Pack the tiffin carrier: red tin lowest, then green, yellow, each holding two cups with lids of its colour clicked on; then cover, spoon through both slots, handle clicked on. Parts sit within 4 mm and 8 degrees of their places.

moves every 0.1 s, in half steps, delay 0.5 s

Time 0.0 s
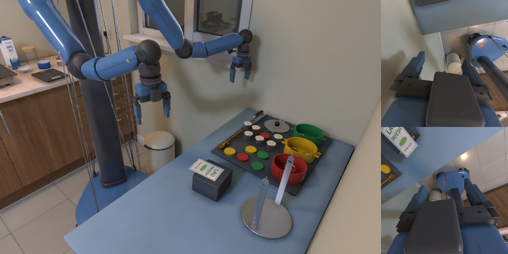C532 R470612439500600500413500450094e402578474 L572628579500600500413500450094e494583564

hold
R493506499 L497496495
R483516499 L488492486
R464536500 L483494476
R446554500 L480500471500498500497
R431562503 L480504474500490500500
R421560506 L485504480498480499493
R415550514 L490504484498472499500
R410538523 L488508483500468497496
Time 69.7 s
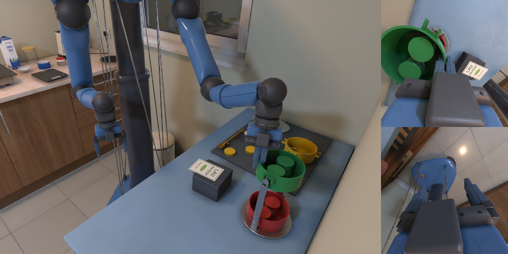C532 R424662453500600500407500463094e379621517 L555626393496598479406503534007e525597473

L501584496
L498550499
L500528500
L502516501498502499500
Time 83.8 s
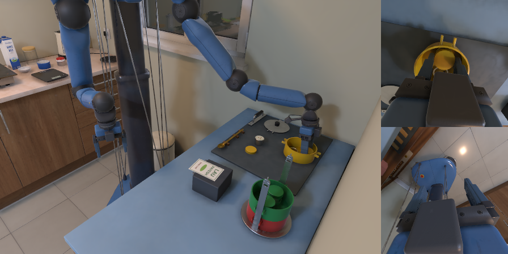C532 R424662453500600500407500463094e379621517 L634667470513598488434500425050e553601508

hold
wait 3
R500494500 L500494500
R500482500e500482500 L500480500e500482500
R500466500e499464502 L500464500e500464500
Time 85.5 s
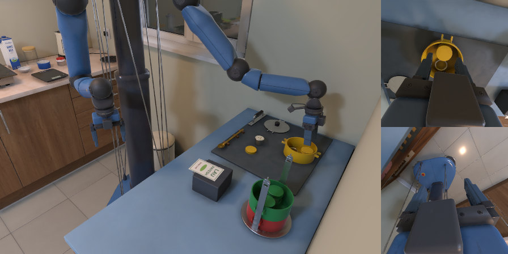C532 R424647453500600500407500463094e379606517 L634652470513598488434500425057e553586508

L485500503502500501500
L467504506
L440510511503498503500
L415512516505498507503
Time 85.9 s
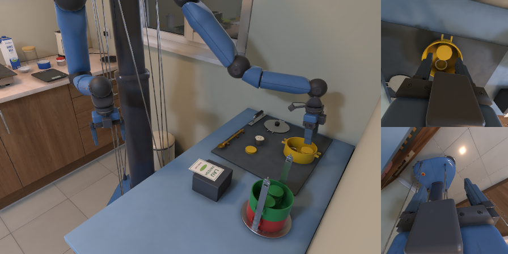C532 R424647453500600500407500463094e379605517 L634652470513598488434500425057e553585508

L401514518507500508500
L397514517505500507500
L398516518505500507500
L397516520507500508500
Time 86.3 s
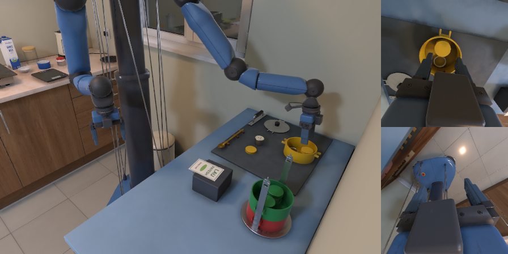C532 R424647453500600500407500463094e379605517 L627653471512599490435500424057e547591510

L398516518507500508500
L398516518507500508500
L404520518507500508500
L413526515505500507503
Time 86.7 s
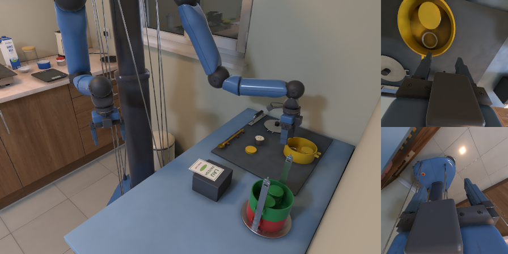C532 R424647453500600500407500463094e379605517 L605656475507600494435500424060e530602515

L443534511
L473540504
L492540501
L499536502
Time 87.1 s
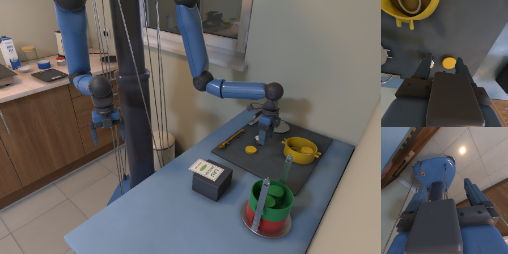C532 R424647453500600500407500463094e379605517 L583660479502600499435500424060e514608521

L500520500
hold
L500498500
hold
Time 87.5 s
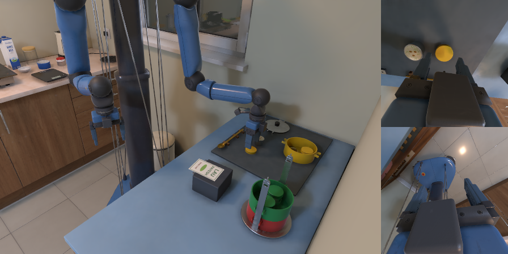C532 R424647453500600500407500463094e379605517 L575668480500600500435500424063e508609525

L500500500
L500500500502500501500
hold
hold
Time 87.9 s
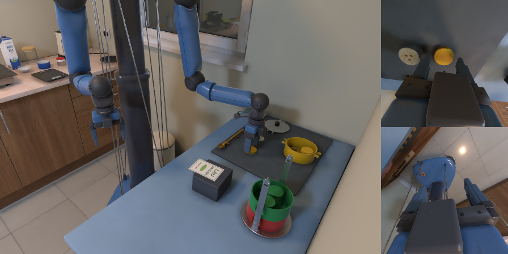C532 R424647453500600500407500463094e379605517 L575671480500600500435500424063e508609525

hold
L502508501
L502516501
L502520501
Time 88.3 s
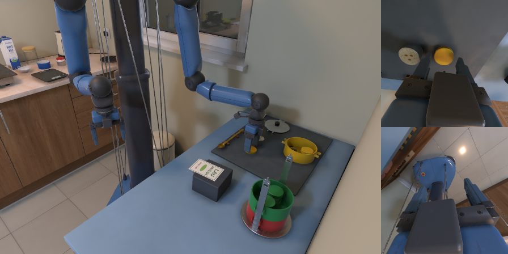C532 R424647453500600500407500463094e379605517 L575671480500600500435500424063e508609524

L500518500
L500510500
hold
hold
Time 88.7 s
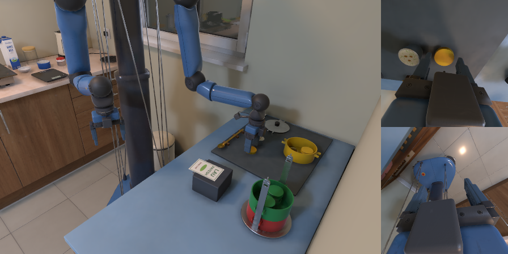C532 R424647453500600500407500463094e379605517 L575673480500600500435500424063e509609524

L500498500498500499478
L500500500
hold
hold
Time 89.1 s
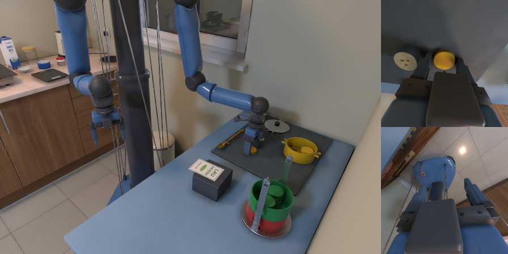C532 R424647453500600500407500463094e379605517 L575675480500600500435500424063e509609524

hold
hold
hold
hold
L500488500
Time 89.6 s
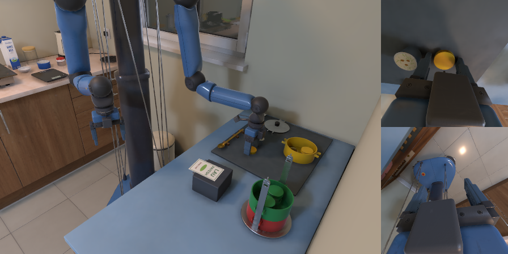C532 R424647453500600500407500463094e379605517 L575675480500600500435500424058e508609524

L500474500
L502452504
L508436509
L520440523
L534454538
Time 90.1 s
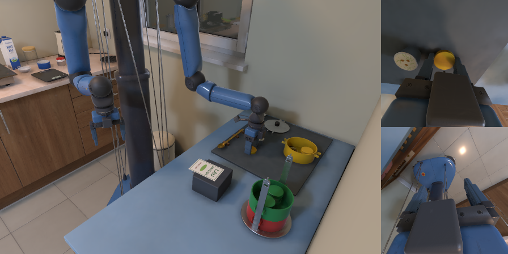C532 R424647453500600500407500463094e379605517 L575675480500600500435500424050e508609524

L542474549
L546490552
L536496542
L523498526
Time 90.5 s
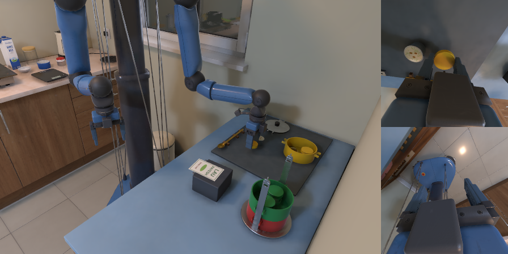C532 R424647453500600500407500463094e379605517 L576664482501600500435500424050e509609525

L510500513
hold
hold
hold
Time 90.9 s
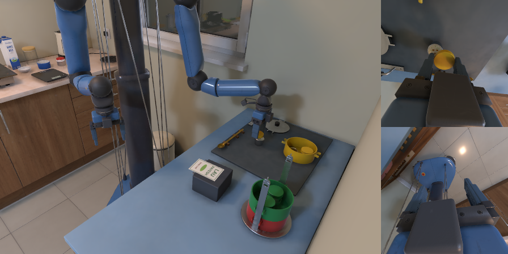C532 R424647453500600500407500463094e379605517 L585659492500600499435500424050e513608525

L501512498
L501524498
L501532498
L501532498
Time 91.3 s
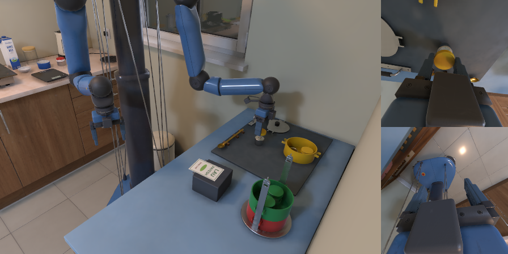C532 R424647453500600500407500463094e379605517 L587659495500600500435500424050e513608525

L498530499
L498526499
L500524500
L500524500
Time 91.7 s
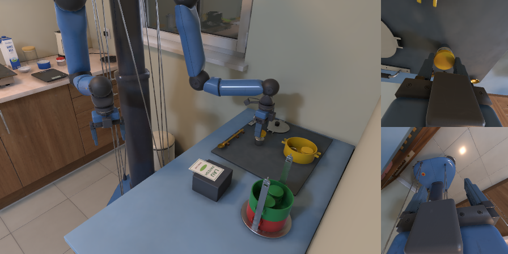C532 R424647453500600500407500463094e379605517 L587663494500600500435500424050e513608525

hold
hold
L500508500
L499490502
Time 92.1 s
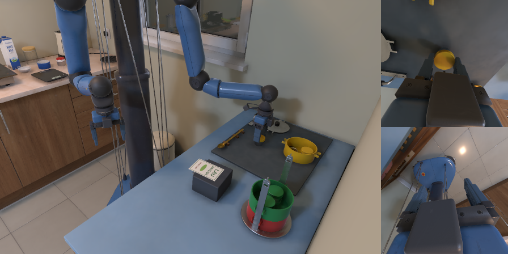C532 R424647453500600500407500463094e379605517 L587668494500600500435500424050e514608525

L499456502
L501424498
L512424494
L527442488
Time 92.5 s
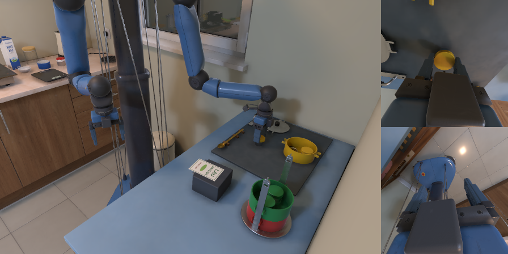C532 R423647453500600500407500463094e379605517 L587669494501600500435500424050e513608525

L554466477
L580486467
L593496461
L593498461
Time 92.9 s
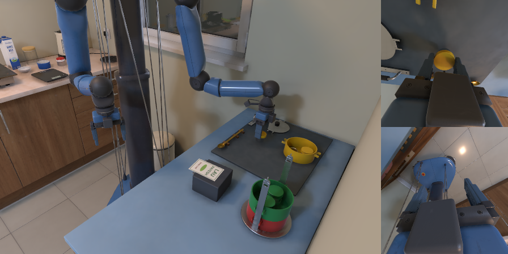C532 R424647453500600500407500463094e379606517 L588658494500600500435500424050e515608525

L588498463
L580496467
L558496475
L535498485
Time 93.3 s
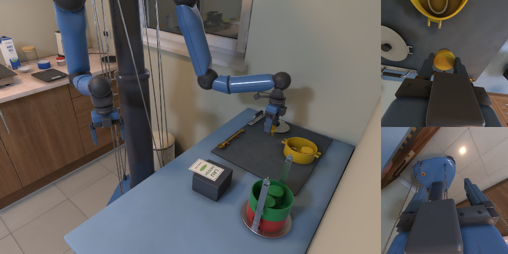C532 R424647453500600500407500463094e379605517 L601652489500600500435500424050e531602518

L516500493
hold
L500498500
hold
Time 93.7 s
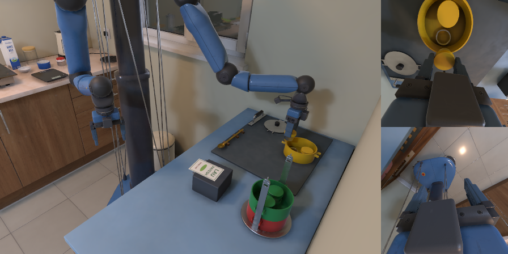C532 R424647453500600500407500463094e379605517 L620652481500600500435500424050e547591511

L500500500
L500510500
L500522500
L502540501500502500500
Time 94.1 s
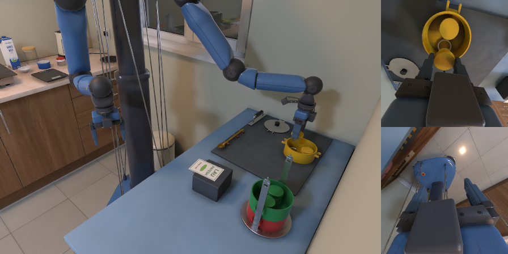C532 R424647453500600500407500463094e379605517 L623652480500600500435500424050e549590510

L499554502
L499550502
L500538500
L500526500
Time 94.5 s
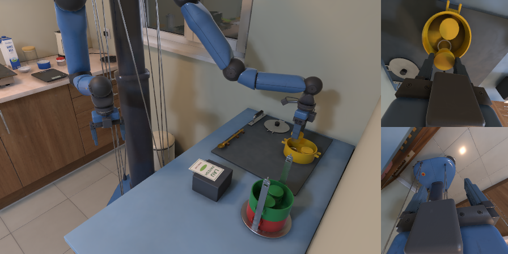C532 R424647453500600500407500463094e379605517 L623653480500600500435500424050e549589510

L500518500
L500510500
hold
hold
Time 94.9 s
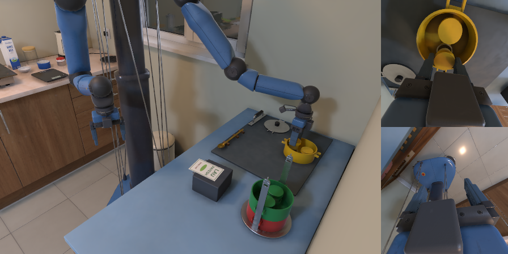C532 R424647453500600500407500463094e379605517 L623664480500600500434500424050e551588510

hold
L499500502500500500510
L499500502500500500507
hold
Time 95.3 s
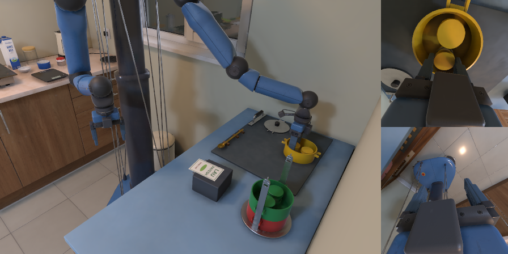C532 R424647453500600500407500463094e379605517 L623668480500600500434500424050e552587509

hold
L500490500
L500474500
L498460490500500500496
L495450478498500499500
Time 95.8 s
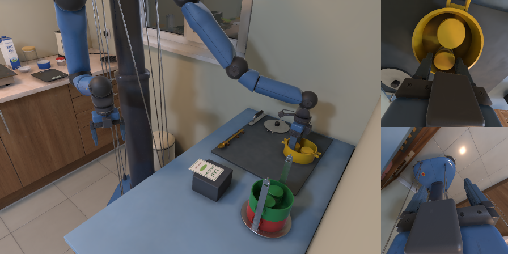C532 R424647453500600500407500463094e379605517 L623668480500600500434500424060e552587509

L489462456497500495479
L483490432492500491500
L481508428492500491485
L487512443493500492500
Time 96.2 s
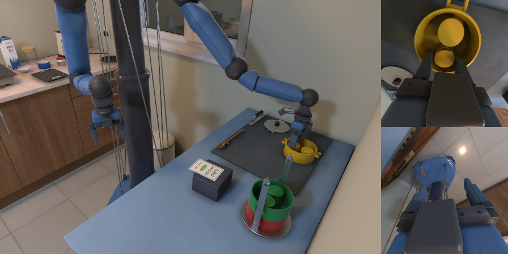C532 R424647453500600500407500463094e379605517 L623663479500600500435500424053e551588510

L492510468
L496504489
L501498498498500499500
L502498501
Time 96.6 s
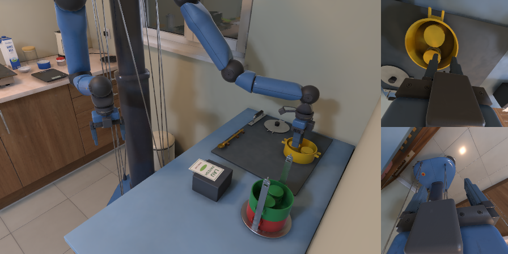C532 R424647453500600500407500463094e379605517 L620659467506600495435500424024e546590506

hold
L499508502
L499520502
L499530502
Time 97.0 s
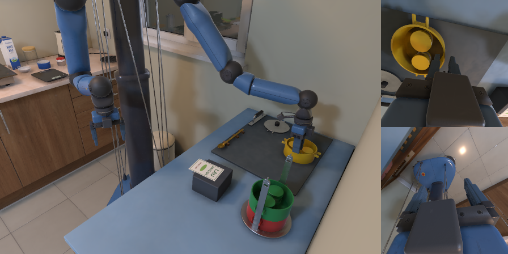C532 R424647453500600500407500463094e379605517 L619660462508599494435500424024e546590505

L500534500
L500534500
L500528500
L499518502
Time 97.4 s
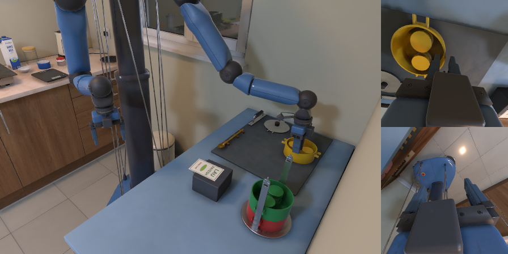C532 R424647453500600500407500463094e379605517 L619662462508599494435500424024e546590505

L499508502
hold
hold
L500500500500500500476
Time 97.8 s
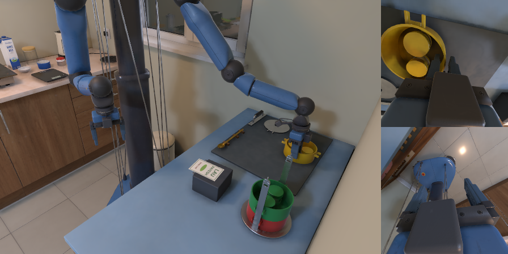C532 R424647453500600500407500463094e379605517 L619669462508599494435500424024e547589504

hold
hold
hold
hold
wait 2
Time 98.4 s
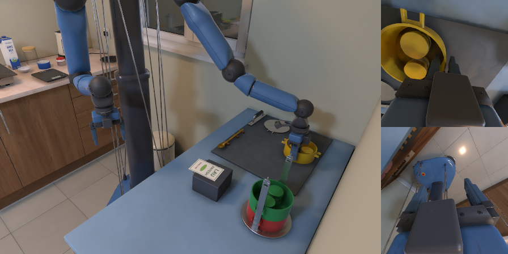C532 R424647453500600500407500463094e379605517 L619671463508599493435500424024e548588504

hold
L497482497
L493464492
L484442482
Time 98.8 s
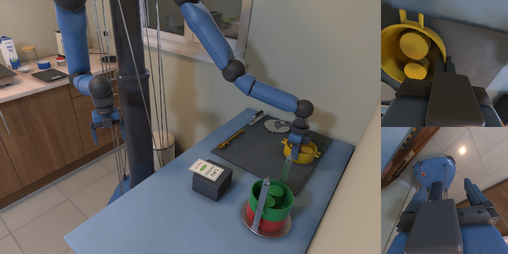C532 R424647453500600500407500463094e379605517 L619671463508599493434500425007e548588504

L474428474
L475438477500504500500
L481456482501508498500
L484466485500518497500
L485466483501528496500
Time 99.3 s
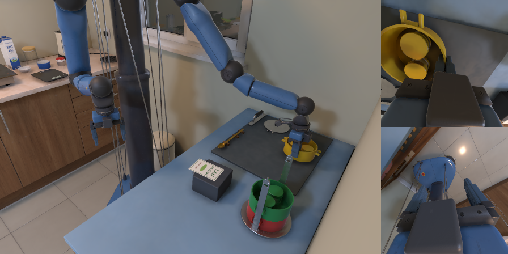C532 R424647453500600500407500463094e379606517 L618666461508599493435500424007e546590504

L482460481501534496500
L478454477501536496500
L471448472501536496500
L469444468501536496500
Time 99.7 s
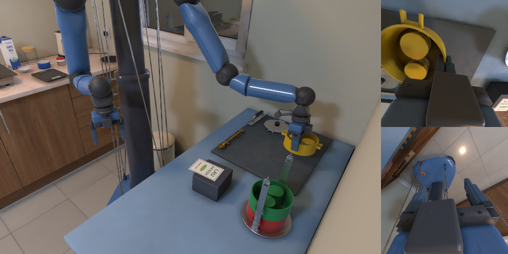C532 R424647453500600500407500463094e379605517 L613653456508599492429500429007e541593504

L465440464501536496500
L462436462501536496500
L460436460499536494500
L462440462499536494500
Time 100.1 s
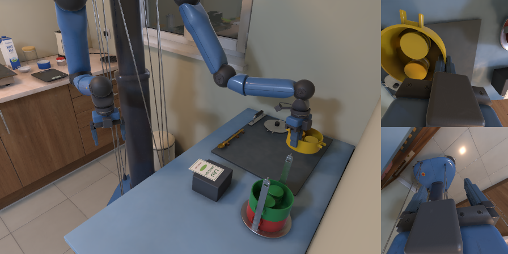C532 R424647453500600500407500463094e379605517 L608644451509599490413503450007e538594503

L460446460501536496500
L461450459501536496500
L464456461499534494500
L465462464499532494500
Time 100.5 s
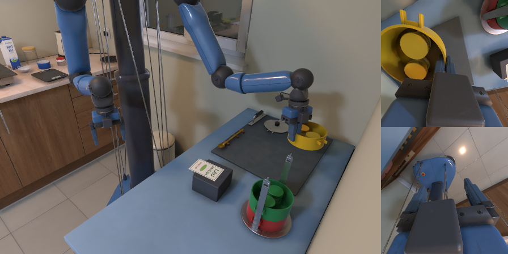C532 R424647453500600500407500463094e379605517 L600631442509599488403506476007e536594499

L464466466501528496500
L462468462501526496500
L454470452499528494500
L443472444499534494500
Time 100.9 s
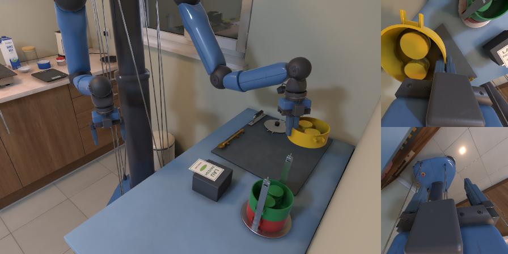C532 R424647453500600500407500463094e379605517 L592620433508599486400509503007e534592494

L436478439501536496500
L438486440500536497500
L446494446498536496500
L452498454498536493500
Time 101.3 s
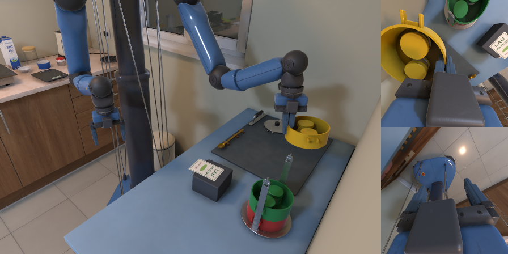C532 R424647453500600500407500463094e379605517 L583614424508598484404512525007e532590489

L463500463499532494500
L471500472498528496500
L474500474500518497500
L472502475498510499500
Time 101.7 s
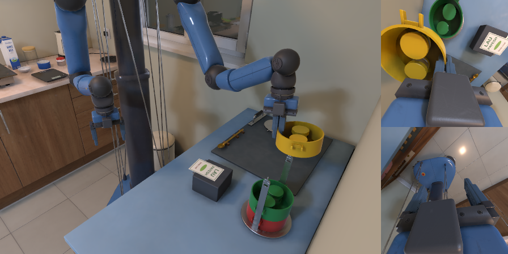C532 R424647453500600500407500463094e379605517 L570611411506598483415514551007e528588482

L475506477
L479510481
L487506487
L495500493
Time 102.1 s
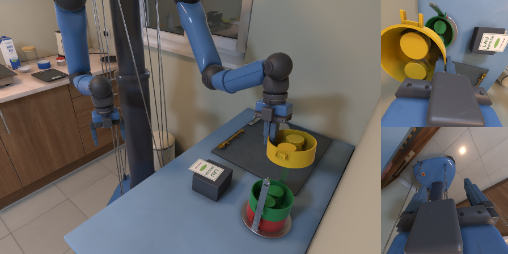C532 R424647453500600500407500463094e379605517 L563612404505598482428516567007e525586479

hold
hold
hold
L499498502500500497500
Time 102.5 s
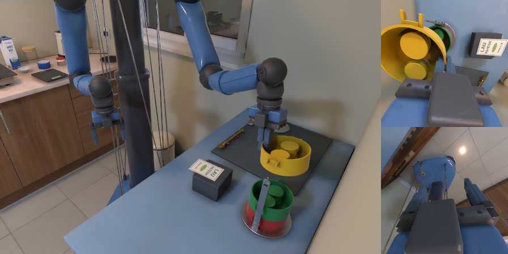C532 R424647453500600500407500463094e379605517 L558614399504598482429516568007e523586477

hold
L499500502500500500500
L499506504502500504500
L499514504507500508500
L499522504510500510500
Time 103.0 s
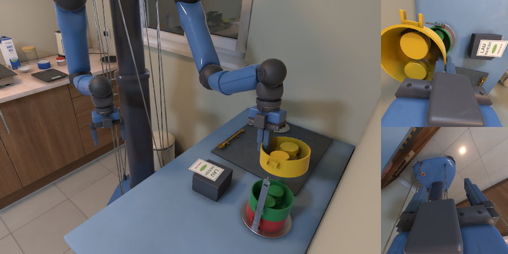C532 R424647453500600500407500463094e379605517 L558614399504598481429516568007e523586477

L497526503510500510500
L497528503508500509500
L499528502
L499528502
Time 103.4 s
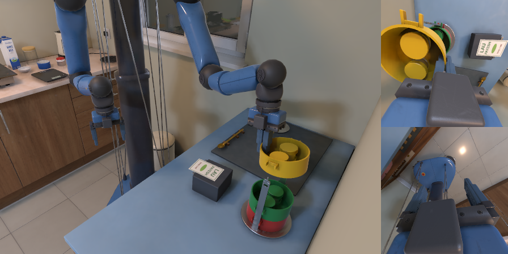C532 R424647453500600500407500463094e379605517 L558616400502599484428513569007e524585476

L499528502500500500500
L499530502
L500544500
L500560500
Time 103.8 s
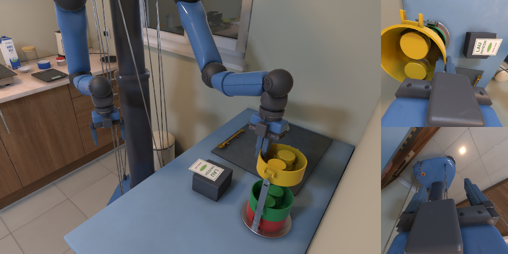C532 R424647453500600500407500463094e379605517 L558622400494599491428502569007e526583475

L500558500
L500546500
L500532500
L499522502
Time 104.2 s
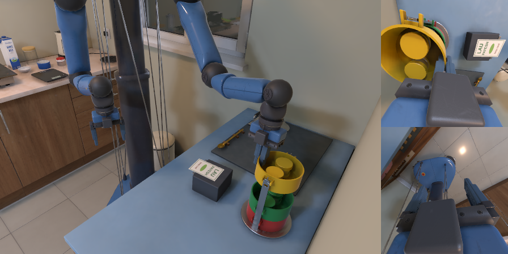C532 R424647453500600500407500463094e379605517 L558630400494599491428502569007e525584476

L499510502
hold
hold
L500502500500500500514
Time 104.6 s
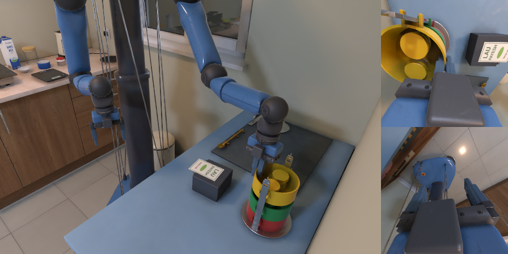C532 R424647453500600500407500463094e379605517 L558642400494599492428501569007e525585476

hold
hold
hold
hold
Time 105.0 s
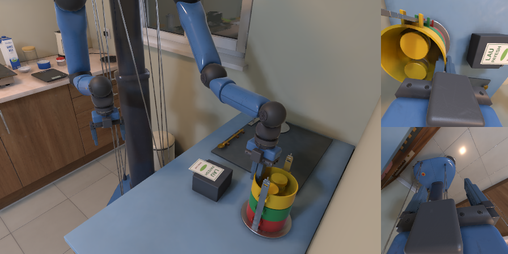C532 R424647453500600500407500463094e379605517 L558644400494599491428502569007e525585476

hold
L500496500
L500482500
L500464500
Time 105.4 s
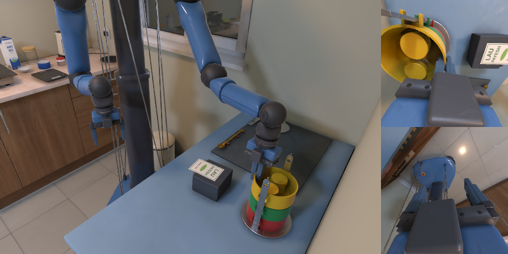C532 R424647453500600500407500463094e379605517 L558644400494599491428502569018e525585476

L500444500
L500434503
L507450516
L515474535500498500503
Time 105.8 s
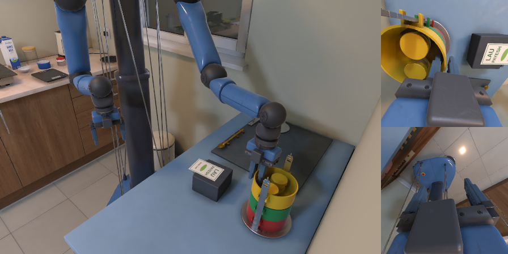C532 R424647453500600500407500463094e379605517 L558644400494599491428502569021e525585476

L530496562502490501500
L542510585502484501504
L546520596499482502500
L548524597499480502500
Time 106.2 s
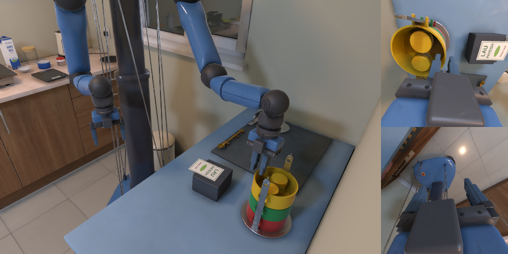C532 R424647453500600500407500463094e379605517 L558631401494599491428502569021e525585477

L546526596500480500500
L546528596500482500503
L546528596500482500500
L547528594500482500500
